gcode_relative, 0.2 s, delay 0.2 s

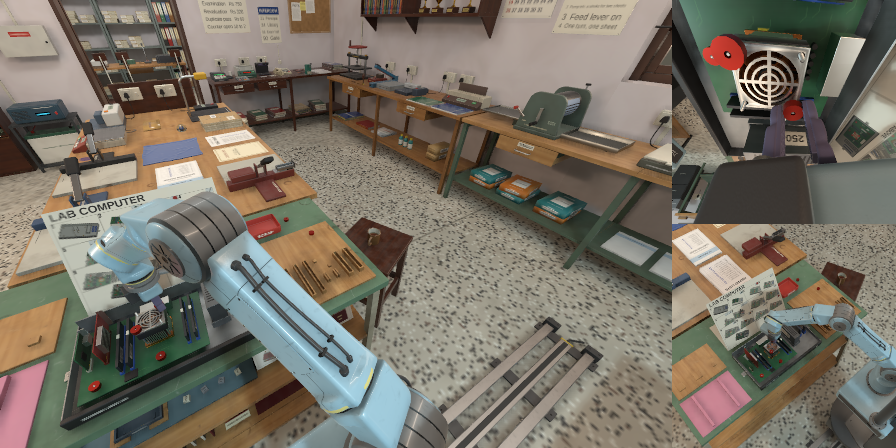R 585 307 97, 0 0 -100, 96 28 0, 19. Base. Camera 13 139 668, 67 -41 -62, -52 -85 0

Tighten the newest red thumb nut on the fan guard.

G91 G1 X1.7 Y3.8 Z0.0 A-0.1 B-0.3 C-25.0 S0.0
